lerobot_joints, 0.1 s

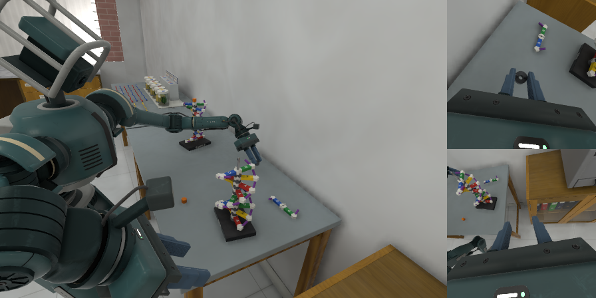R joints 84 81 -51 92 -69 81 -25, 480 -411 1132, 55 46 -70, 64 -77 0, 44. L joints 53 46 -39 68 -93 63 -41, 644 319 885, 52 -49 -70, -69 -72 0, 24. Torso joints 337. Base. Camera 529 -630 1429, -4 89 -46, 100 6 4
{"right_j1.pos": 83.6, "right_j2.pos": 81.4, "right_j3.pos": -51.4, "right_j4.pos": 92.0, "right_j5.pos": -68.8, "right_j6.pos": 81.1, "right_j7.pos": -24.9, "right_grip.pos": 40, "left_j1.pos": 53.3, "left_j2.pos": 46.3, "left_j3.pos": -39.3, "left_j4.pos": 67.8, "left_j5.pos": -93.1, "left_j6.pos": 62.7, "left_j7.pos": -40.8, "left_grip.pos": 22, "t1.pos": 336.7, "forward.pos": 0.0, "left.pos": 0.0, "turn_left.pos": 0.0}

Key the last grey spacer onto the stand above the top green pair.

{"right_j1.pos": 83.6, "right_j2.pos": 81.4, "right_j3.pos": -51.4, "right_j4.pos": 92.0, "right_j5.pos": -68.9, "right_j6.pos": 81.1, "right_j7.pos": -24.9, "right_grip.pos": 40, "left_j1.pos": 58.4, "left_j2.pos": 44.3, "left_j3.pos": -40.0, "left_j4.pos": 69.5, "left_j5.pos": -89.0, "left_j6.pos": 71.9, "left_j7.pos": -45.1, "left_grip.pos": 14, "t1.pos": 336.6, "forward.pos": -0.1, "left.pos": 0.3, "turn_left.pos": 0.0}
